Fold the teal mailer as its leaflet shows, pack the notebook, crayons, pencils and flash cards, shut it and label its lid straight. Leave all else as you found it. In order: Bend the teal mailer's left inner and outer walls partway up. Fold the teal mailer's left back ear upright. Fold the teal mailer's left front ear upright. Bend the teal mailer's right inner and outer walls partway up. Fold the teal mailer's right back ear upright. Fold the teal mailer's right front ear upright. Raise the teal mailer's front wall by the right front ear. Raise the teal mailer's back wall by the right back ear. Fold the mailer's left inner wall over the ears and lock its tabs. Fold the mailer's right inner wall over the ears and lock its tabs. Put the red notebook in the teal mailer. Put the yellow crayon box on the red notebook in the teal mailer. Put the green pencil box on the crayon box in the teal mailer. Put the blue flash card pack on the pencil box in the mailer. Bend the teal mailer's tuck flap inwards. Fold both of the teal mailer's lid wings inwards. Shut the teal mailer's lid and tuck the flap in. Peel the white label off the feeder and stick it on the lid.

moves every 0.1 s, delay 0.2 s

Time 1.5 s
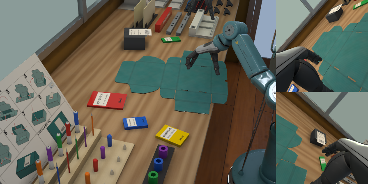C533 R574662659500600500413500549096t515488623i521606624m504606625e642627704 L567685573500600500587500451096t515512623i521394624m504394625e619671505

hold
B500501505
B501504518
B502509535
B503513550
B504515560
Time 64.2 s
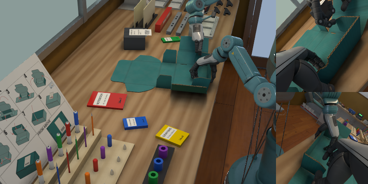C533 R575703640517599497482500402020t517523606i517571608m506544574e626642705 L575714603502600500590498457053t516486625i521419625m504417625e621686527

hold
hold
hold
Rt501505500i500495500
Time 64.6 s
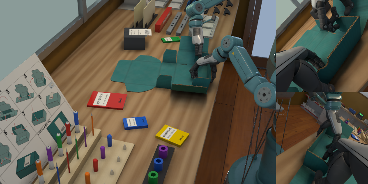C533 R575706640517599497482500402020t517523606i517571608m506544574e626643704 L575714603502600500590498457053t516486625i521419625m504417625e621686527

hold
Ri501495500
Ri500495500
Rt500501500i501495500
Rt500501500i500495500
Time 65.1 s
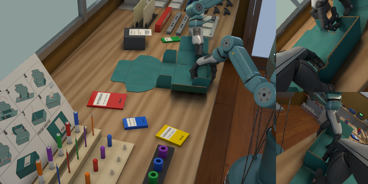C533 R575706640517599497482500402013t517527606i518566608m506544574e626643704 L575714603502600500590498457053t516486625i521419625m504417625e621686527

Rt500503500i501495500
Rt500503500i500495500
Rt500504500i500495500
Rt500504500i500495500
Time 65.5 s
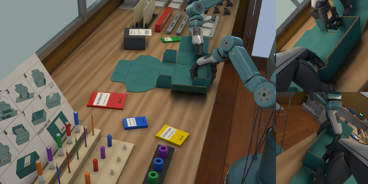C533 R575706640517599497482500402007t517530606i518561608m506544574e626643704 L575714603502600500590498457053t516486625i521419625m504417625e621686527

Ri501495500
Rt500503500i501495500
Rt500503500i500495499
Rt500503500i500497499
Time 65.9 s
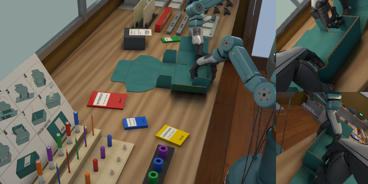C533 R575706640517599497482500402000t517534606i519555608m506544574e626643704 L575714603502600500590498457053t516486625i521419625m504417625e621686527

Rt500504500
Rt501501498i501497498
Rt501507495i502492495m500500498
Rt502512492i503487491m500500497
Rt501514492i502486490m500500497
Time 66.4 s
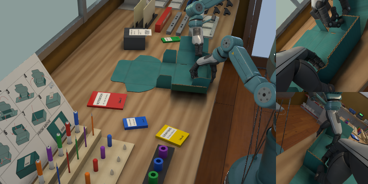C533 R575706640517599497482500402000t517537607i519552608m506544574e626643704 L575714603502600500590498457053t516486625i521419625m504417625e621686527

Rt501515492i501485490m500500497
Rm500500497
Rm500500497
Rm500500497
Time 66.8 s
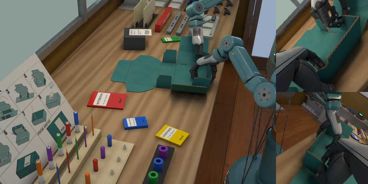C533 R576706640517599496482500402000t517537606i519551608m506544571e626643704 L575714603502600500590498457054t516487625i521419625m504417625e621686527

Li500503500
R497503502m500500497 Lt499501500i500501500
R496506502 Lt499503500i500498500
R494510503m500500497
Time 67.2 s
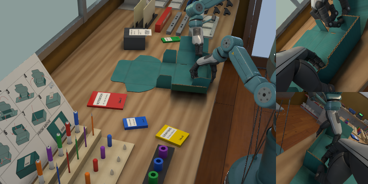C533 R575706640517599496482500402000t517537606i519551608m506544567e626643704 L575714603502600500590498457054t516487625i521419625m504417625e621686527

R495511503 Li500497501
hold
R500506502m500501499 Lt500501500
Li500497500
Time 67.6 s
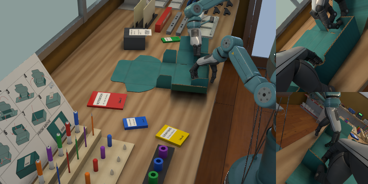C533 R573708640517599496481499402000t518537606i519551608m506544564e625644703 L575714603502600500590498457057t515489625i521418625m504416625e621686527

Lm501501501
L502511497497500496500t500506500i501490500m501495501
R500505501 L502507498497500497500t500511500i501483500m501488501
L501501499498500497500t500516500i500478499m500480501
R500505501 L497494502499501498500t501517498i500470494m500473499
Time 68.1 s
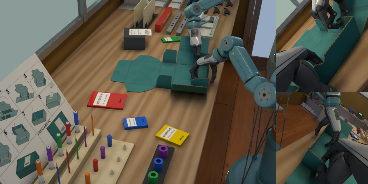C533 R573708640517599496481499402000t518537606i519551608m506545563e625644703 L575714603503600500590498457059t515491625i521418625m504415625e621686527

R500505501 L494490503499501498500t501512498i500484496m500474498
L493490503499501498500i500497500m500491499
L495494502498502498500i500505502m500503500
L496498501i500506502m500508501
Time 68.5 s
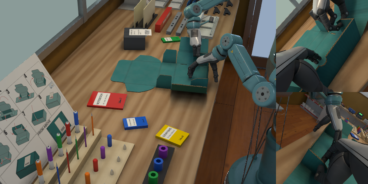C533 R573708640517598496482499402000t518537606i519551608m506545563e625644702 L575712603504600498590496456096t515509624i522389621m504389625e619685528

Li500503501
L499500501500500499500
hold
hold
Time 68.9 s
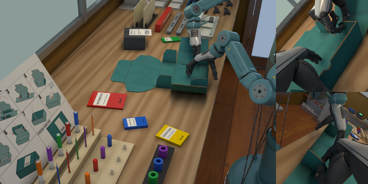C533 R573708640517599496482499402000t518537606i519551608m506545563e625644702 L573710603506600497589494454096t516512623i522394624m505393625e617684529

L500501500
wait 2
L500501500
L500503500
L499506500
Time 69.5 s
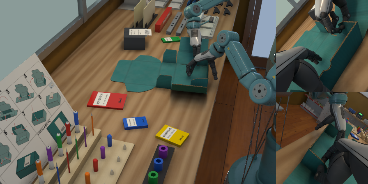C533 R573708640517599496482499402000t518537606i519551608m506545563e625644702 L573710604506600497589493454096t516512623i521394624m505393625e617684530

L498509500
L498511500
L499512501
L499514501
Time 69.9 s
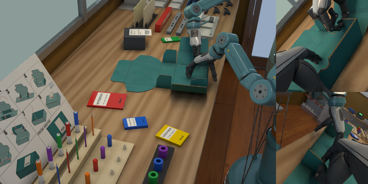C533 R573708640517599496482499402000t518537606i519551608m506545563e625644702 L573713604506600497589493454096t516512623i521394624m505393625e617685529

L500515500m500498501
hold
Lm500495502
L501513498t499500500
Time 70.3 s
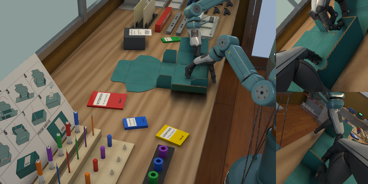C533 R573708640516599496482499402000t518537606i519551608m506545563e625644702 L572714604502600499589497454096t516512623i521394624m504397624e619685529

Lm500493502
Rt502513492i503487491
Rt501506497i501494497 Lm501492501
Rt500499500i500500501 Lm501491501
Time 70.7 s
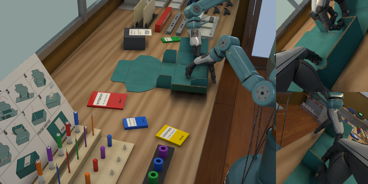C533 R573708640516599496482499402000t518537606i519551608m506545563e625644702 L572714604501600499589498454096t515512623i521394624m504397625e619685528

Rt500499500i500501500
Rt500498500i500502500 Lm501490500
Rt500498500i500503500 L500514499m501489500
Rt500496500i499504500
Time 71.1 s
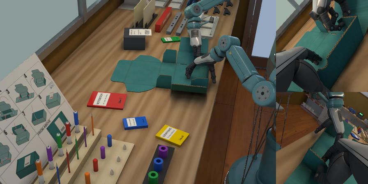C533 R574708640517599497482500402000t518536606i519552608m506545563e625645702 L572714604501600499589499454096t515512623i521394624m504397626e619685528

Rt499491501i498512500m500499505 Lt501500500m501489500
Rt499486501i498516500m500498507 Lm501491500
Rt499490500i498514500m500497505
Rt500496500m500500506 Lm501498500
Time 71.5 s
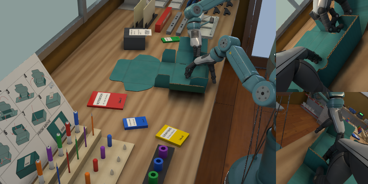C533 R574709640517599497482500402008t517529606i518560608m506544565e625645702 L572714604501600499589499454096t515513623i521394624m504390625e619685528

Rm500501505 Lt499499500m501501501
Lm501503501
Lm501504502
Rm500500501 Lm501506502
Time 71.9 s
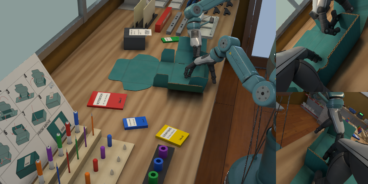C533 R574709640517599497482500402020t517523607i517571608m506543573e625645702 L572714604501600499589499454096t516512623i521394624m504386624e619686528

R499498500 Lm501507503
R499494500 Lt499499500m501508503
R497487501 Lt499498500m501509503
R495480501 Lt499497500m501511503
R487480503501500503500 Lt499497500m500512503
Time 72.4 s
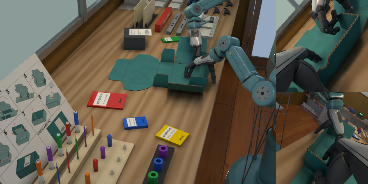C533 R574707640517599497482500402020t517523607i517571608m506543574e625644703 L572714604501600499589499454096t516512623i521394624m504387624e619685528

R476484505501500505500 Lt499497501m500513504
R464490507501499508500e486493489 Lt500497501m500514504
R456495509502500510500e483494484 Lm501515504
R452498511502500511500e483497481 Lt500498500m501516504
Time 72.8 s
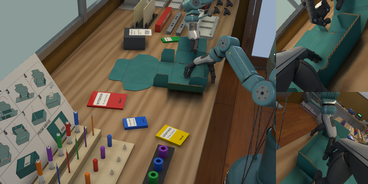C533 R568699641513599498482500402020t517523607i517571608m506543574e623641702 L572714604501600499589499454096t515510623i521394624m504388624e619685528

R452500510502500511500e482499477 Lm501516504
R456505509502500510500e483501475 Lm501517503
R463510508502500508500 Lm501518503
R473516505501500505500 Lm501518503
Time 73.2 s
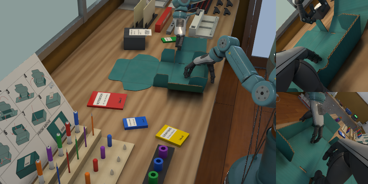C533 R548698646498600500483499402020t517523607i517571608m506543574e616639694 L571714605501600499589499454096t515508623i521394624m504389625e619686528

R483521502 Lm501519503
R490521500501501501500
R495517499 Lm500520503
R498511499 Lm500521503
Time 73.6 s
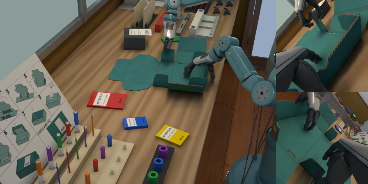C533 R536704648490600501483499401020t517523607i517571608m506543574e610641682 L571714605501600499589499454096t515508623i521394624m504390625e619685528

hold
Lt500499500m501522503
Lm501523503
hold
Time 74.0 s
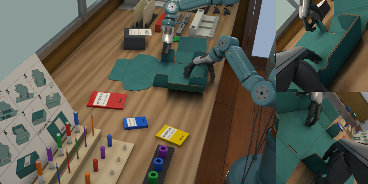C533 R535708648490599502482500402020t517523607i517571608m506543574e609643678 L571714605501600499589499454096t515508623i521394624m504390625e619685528

Lm501524503
hold
Lm500525502
Lt501500500
Lm500524502
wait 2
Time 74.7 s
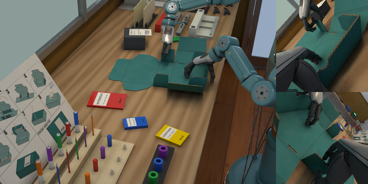C533 R535708648490599502482500402020t517523607i517571608m506543574e609643679 L571714605501600499589499454096t516508623i521394624m504395625e619685528

hold
Lt499500500m501516502
Lm501515503
Lm501514503
Lm500513503
Lm500512503
Lm500511503
Lm500510502
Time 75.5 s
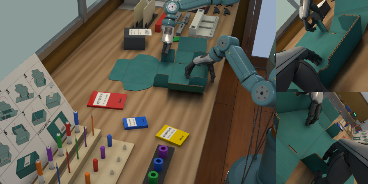C533 R535708648490599502482500402020t517523607i517571608m506543574e609643679 L571714605500600499589499454096t516508623i521394624m504399626e619685528

Lm501509502
R499501500 Lm501508502
Lm501507502
Lm500506502
Lt499499500m500505502
R499501500 Lm500505502
Lm500504502
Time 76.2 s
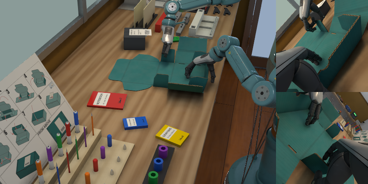C533 R535708648490599502482500402020t517523607i517571608m506543574e609643679 L571714605500600499589499454096t516508623i521394624m504398626e619685528

Lm501503502
hold
Lm501502502
hold
Lm500501502
hold
Lm500500501
hold
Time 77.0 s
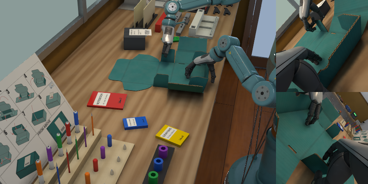C533 R535708647490599502482500402020t517523607i517571608m506543574e609643679 L572714604501600499589499454096t516507622i521394624m504396626e619685528

Lm501499501
Lm501499502
hold
Lm501499502
Lm501498502
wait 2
Lm501497501
hold
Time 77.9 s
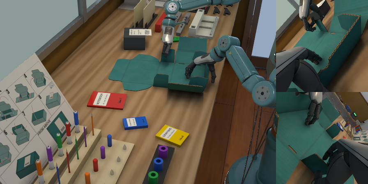C533 R535708647490599502482500402020t517523607i517571608m506543574e609643679 L572714604501600499589499454096t516507622i521394624m504395626e619686528

hold
Lt500500501m500497501
Lm500496501
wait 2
R498497500
R499491500 Lm501496501
R501484501 Lt501499500
R505480500499500498500 Lm501495501
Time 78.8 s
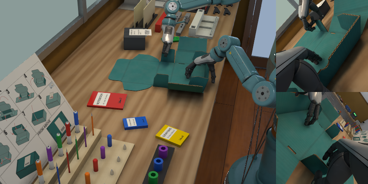C533 R535707647490599502482500402020t517523607i517571608m506543574e609643679 L572714604501600499589499454096t516508623i521394624m504395625e619686528

R516481498499500496500
R529486496499500493500e514492530
R539492496498500491500e518494532
R545495494497501489500e520497530
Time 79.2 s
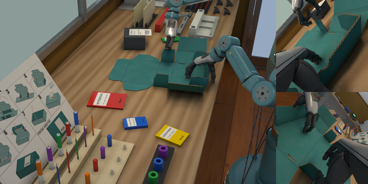C533 R541699647493600502482500402020t517523607i517571608m506543574e611640686 L572714604501600499589499454096t517507623i521394624m504395625e619686528

R547497494497501488500 Lt499499500
R546498494498501489500 Lm500494500
R540504495498500490500
R532510496498500492500
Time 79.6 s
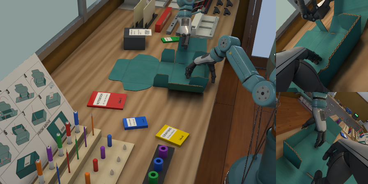C533 R561696644508600498481500402020t517523607i517571608m506543574e620638700 L572714604501600499589499454096t516507623i521394624m504394625e619685528

R520516496 Lm501494501
R510519497499500498500
R503518498
R499514498e498503497
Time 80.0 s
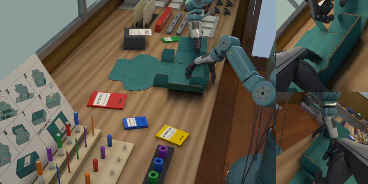C533 R574700642516599497480500402020t517523607i517571608m506543574e626641705 L572714604501600499589499454096t516507623i521394624m504394625e619686528

R498509498
hold
hold
hold
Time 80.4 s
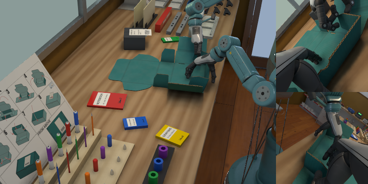C533 R575705641517599496480500402020t517523607i517571608m506543574e626643704 L572714604501600499589499454096t516507623i521394624m504394626e619686528

Lm501493500
hold
R497501501
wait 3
Lt499499500
hold
hold
Rt500505500i500495500
R498502501
Ri500495500
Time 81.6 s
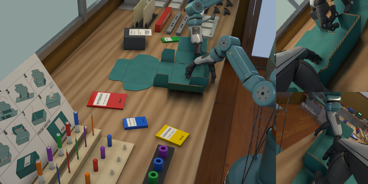C533 R574705641517599496480500402020t517523607i517571608m506543574e626643704 L572714604501600499589499454096t516506623i521394624m504394625e619686528

Ri500495500
Rt500501500i500495500 Lm500493499
Rt501502500i501495500
Rt501503500i501495500
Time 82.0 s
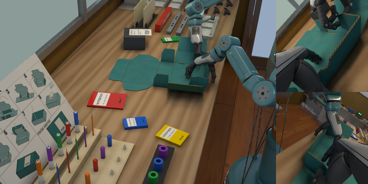C533 R574705641517599496480500402011t517528607i517565608m506543574e626643704 L572714604501600499589499455096t516507623i521394624m504394625e619686528

Rt500504500i500495500
Rt500504500i501495500 Lt500500501m501493501
Rt500503500i501495500
Rt500503500i501495500
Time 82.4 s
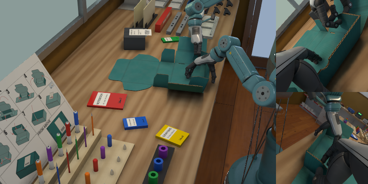C533 R574705641517599496480500402005t518531607i518559608m506543574e626643704 L572714604501600499589499454096t516507623i521394624m504393624e619686528

Rt500503500i500495500
Rt500504499i500496499
Lt500500499
Rt500499499i500499499
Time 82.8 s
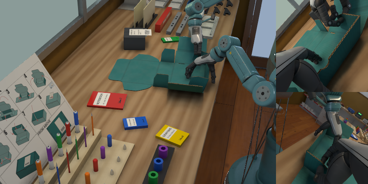C533 R574705641517599496480500402000t518535607i519553608m506543574e626643704 L572714604501600499589499454096t516507624i521394624m504393625e619686528

Rt500503498i501495497m500500499
Rt501509495i502490494m500500497 Lt500499500
Rt502515491i503486490 Lt500499501
Rt502514492i503487491m500500497
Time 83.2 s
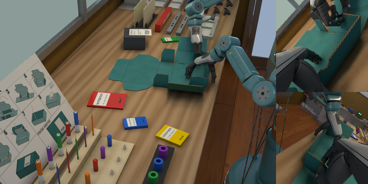C533 R574705641517599496480500402000t518536606i519551607m506543574e626643704 L572714604501600499589499454096t516508623i521394624m504393625e619686528

Rt502515492i503486491m500500497 Lm500495501
R498503502m500500497
R496505502i503486490m500500497 Lm500497501
R494508502m500500497
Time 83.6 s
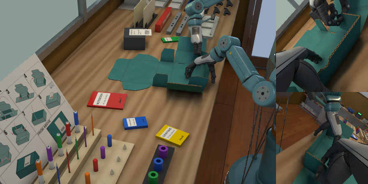C533 R574705641517599496480500402000t518537606i519551608m506543570e626643704 L572714604501600499589499454096t516507624i521394624m504391625e619686528

R493510502 Lt499504500m500497501
R494511503m500500497 Lt499505499m500498501
R496511503 Lt499505499
R498509502 Lm500498501
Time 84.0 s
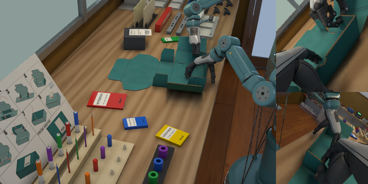C533 R572706641517599496480499402000t518537606i519551607m507544566e625643703 L572714604501600499589499454096t516509624i521394624m504392625e619685528

Ri503486491m500501498 Lm500499501
hold
hold
Lm500499501
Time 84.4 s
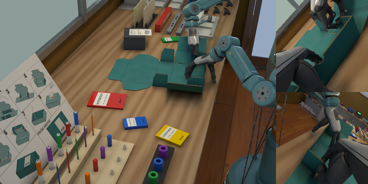C533 R571707642516599496480499402000t518537606i519551607m507544564e624644702 L572714604501600499589499454096t515513623i521394624m504392625e619685528

Lm500500501
hold
hold
hold
Lm500501502
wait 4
Lm500502502
hold
Lm499502502
hold
hold
hold
Lm500503502
Lm500503503
hold
hold
hold
L502513498
R500506501 L502509498497500495500
R499506501 L502504499497500496500
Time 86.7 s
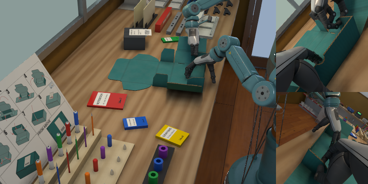C533 R571707642516599496480499402000t518537606i519551607m507545563e624644702 L572714604501600499589499454096t515513623i521394624m504393626e619685528

R499505500 L499498501496500497500m500504501
L496492503494501497500m499505501
L493492505492502497500m499503500
L492497505491502497500m500499498
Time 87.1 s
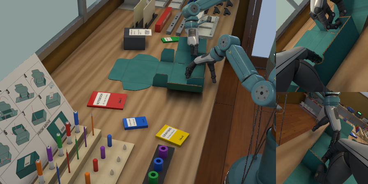C533 R570708642517598496480499402000t518537606i519551607m507545563e624644701 L572713604501600497589498454096t515513623i521394624m504393627e618685529

L495504504494501498500m501498498
L497508502497500499500
L498511501m500498500
L498513500
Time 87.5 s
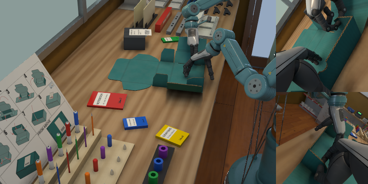C533 R570708641517598496480499402000t518537606i519551607m507545563e624644701 L570712606504599486588490453096t515513623i521394624m504395626e613682535

L499517499
L500520498m501494500
L501520497m501492501
Lm502490501
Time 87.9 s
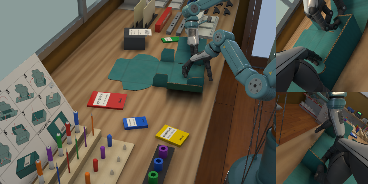C533 R570708641517599496480500402000t518537606i519551607m507545563e624644701 L568713607501599487588493453096t515513623i521394624m503399625e614683535

Lm502488501
Lm502487501
Lt501499500m502486501
Rt501510494i502491494 Li499500500m503484501
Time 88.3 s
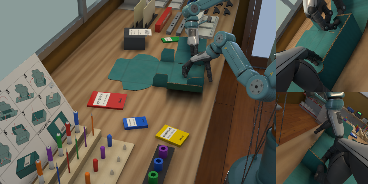C533 R570708641516599496480499402000t518537606i519551607m507545563e624644701 L568714607499599488588496453096t515513623i521394624m503400624e615683534

Rt500502499i500498499 Lm503483501
Rt500499500i500501500 Lm503482501
Rt500498500 Lt499501500m503481500
Rt500498500i500502500
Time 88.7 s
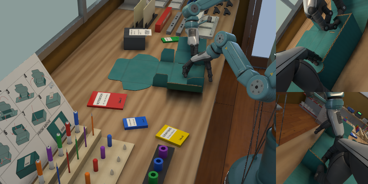C533 R571708641516599496480500402000t518536606i519551607m507545563e624644701 L569714607498599488588496453096t516512623i521394624m503400625e615683534

Rt500497500i500503500 Li501500500m504480498
Rt500493502i499510500m500499503 Lm504480497
Rt499489501i498515500m500500506 Lt500498500m504485497
Rt499488501i498515500m500498508
